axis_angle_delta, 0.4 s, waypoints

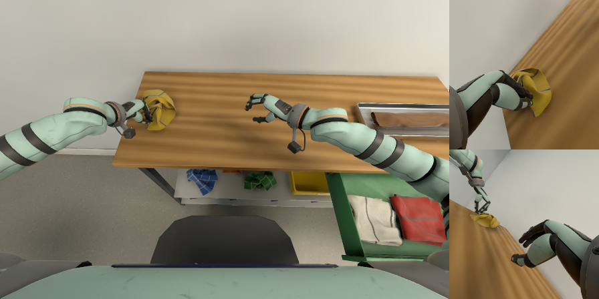R 464 -82 947, 31 55 -77, 57 55 62, 26, tips 13 20 105, 18 59 105, 4 59 105. L 484 253 888, 14 -11 -98, -95 26 -17, 0, tips 12 -34 104, 19 -43 106, 3 -42 105. Base. Head 0 55. Camera 125 1 1354, 47 0 -88, 0 -100 0

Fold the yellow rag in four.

right position: 0.0 0.0 0.0; gripper: 2.6; thumb: 0.0 0.0 0.0; index: 0.0 0.0 0.0; middle: 0.0 0.0 0.0
left position: 0.7 0.3 -0.6; rotation: 0.42 0.86 0.29 6.7; gripper: 1.5; thumb: 0.1 1.1 0.0; index: 0.0 -1.2 0.0; middle: 0.0 -1.3 0.0
base: 0.0 0.0 0.0
head: -0.1 0.0
